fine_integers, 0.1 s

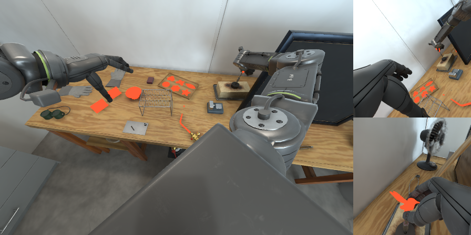R 338 -817 990, 41 -40 -82, -70 -71 0, 12, tips 12 27 105, 20 52 105, 5 52 105, -9 36 47, -18 35 43. L 402 -89 1248, -1 -38 -93, -29 89 -36, 81, tips 13 10 103, 18 -89 104, 3 -90 105, -11 -90 102, -24 -88 86. Base. Head -40 57. Camera 106 -48 1473, 41 -35 -84, -64 -77 0
33793,-81741,98989,25854,-10640,8164,1237,1183,2689,10453,1959,5207,10508,483,5165,10539,-870,3589,4725,-1825,3544,4276,40214,-8883,124838,4347,-29855,5828,8060,1264,1035,10330,1774,-8905,10425,332,-8954,10524,-1054,-9011,10210,-2363,-8789,8573,0,0,0,-6994,10007

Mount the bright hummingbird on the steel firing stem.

33748,-81739,98742,25853,-10637,8156,48,1244,3592,10217,1899,4684,10443,470,4825,10352,-901,3531,4706,-1790,3545,4265,40204,-8900,124834,4345,-29850,5832,8060,1264,1035,10330,1774,-8905,10425,332,-8954,10524,-1055,-9011,10210,-2364,-8789,8573,0,3,1,-7002,10001
